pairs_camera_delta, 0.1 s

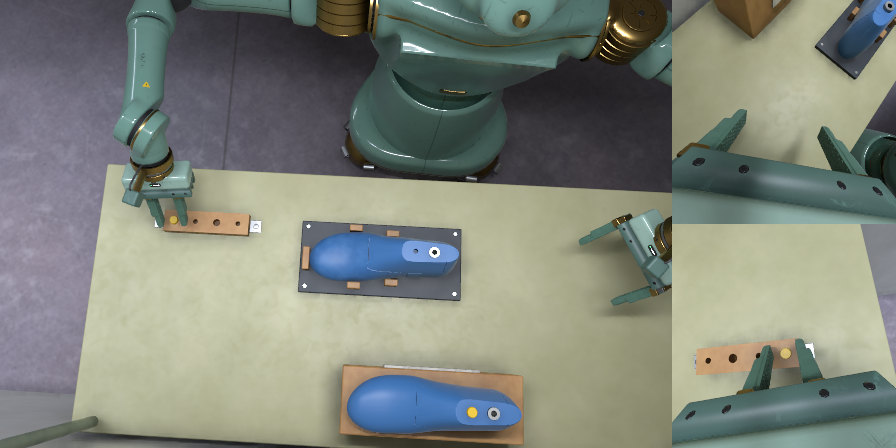R -303 -10 1106, 3 69 73, -100 5 0, 32. L 447 75 998, -44 38 81, -40 -89 20, 100. Base. Camera 1114, -1 -21 -98

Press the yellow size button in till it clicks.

R: position x=+0 y=+0 z=+1 grip=-32 | L: position x=+0 y=+0 z=+0 | base forward=+0 left=+0 turn_left=+0.0
